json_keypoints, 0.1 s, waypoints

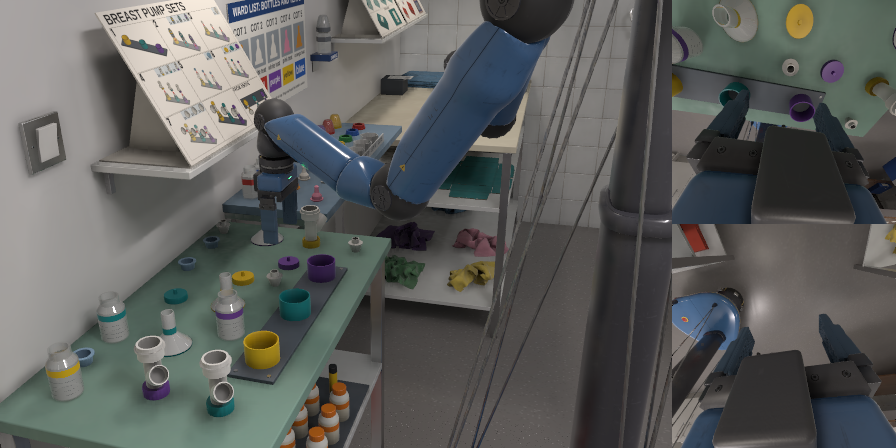R 276 -690 956, 0 0 -100, 0 -100 0, 94. L 532 -26 958, 0 0 -100, 0 -100 0, 94. Base. Camera 44 1126 1485, 28 -88 -39, -95 -30 -2
{"right": {"points": [275.9, -690.5, 1076.3, 275.8, -633.5, 956.3, 275.8, -747.5, 956.3]}, "left": {"points": [531.7, -25.6, 1077.7, 531.8, -82.6, 957.7, 531.8, 31.4, 957.8]}, "base": [0.0, 0.0, 0.000]}

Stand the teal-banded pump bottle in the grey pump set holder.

{"right": {"points": [275.8, -691.0, 1074.9, 275.7, -634.0, 954.9, 275.7, -748.0, 954.9]}, "left": {"points": [534.4, -20.6, 1077.7, 534.4, -77.6, 957.7, 534.4, 36.4, 957.8]}, "base": [0.2, -0.4, 0.000]}
